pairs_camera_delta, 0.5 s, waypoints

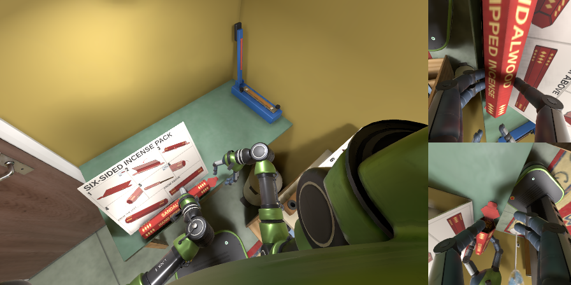R 35 156 822, -39 68 62, 84 54 -7, 49, tips 0 -34 145, 12 32 146, -12 33 147. L -106 243 792, -10 8 99, -57 -82 1, 43, tips 0 30 145, 12 -30 146, -12 -30 146. Base. Head -20 57. Camera 1661, 1 -52 -85

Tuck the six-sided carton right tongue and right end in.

R: position x=-4 y=-9 z=-3 rotation rx=+25.3 ry=-12.7 rz=-24.8 grip=+1 thumb thumb_x=+0 thumb_y=+0 thumb_z=+0 index index_x=+0 index_y=+0 index_z=+0 middle middle_x=+0 middle_y=+0 middle_z=+0 | L: position x=-53 y=+37 z=-23 rotation rx=+0.1 ry=-0.1 rz=+0.0 grip=-15 thumb thumb_x=+0 thumb_y=-9 thumb_z=-2 index index_x=+0 index_y=+7 index_z=-2 middle middle_x=+0 middle_y=+7 middle_z=-1 | base forward=+0 left=+0 turn_left=+0.0 | head pan=-0.1 tilt=+0.0
